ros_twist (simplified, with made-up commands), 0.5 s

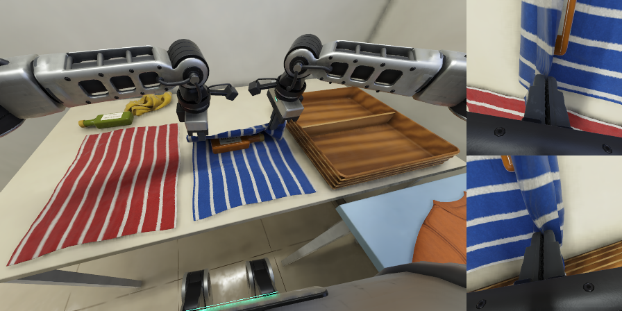R 494 -198 77, 23 2 -97, 97 9 23, 2. L 473 27 79, 22 3 -98, -98 4 -22, 2. Base. Head -9 49. Camera 117 -12 383, 65 -10 -75, -15 -99 0

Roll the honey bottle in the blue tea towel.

right_twist: {linear: {x: -0.026, y: -0.004, z: -0.019}, angular: {x: 0.05, y: -0.52, z: 0.00}}
right_gripper: {position: 0.003}
left_twist: {linear: {x: -0.026, y: -0.007, z: -0.023}, angular: {x: 0.12, y: -0.53, z: -0.19}}
left_gripper: {position: 0.000}
cmd_vel: {linear: {x: 0.000, y: 0.000}, angular: {z: 0.000}}
head: {pan: 0.00, tilt: 0.00}
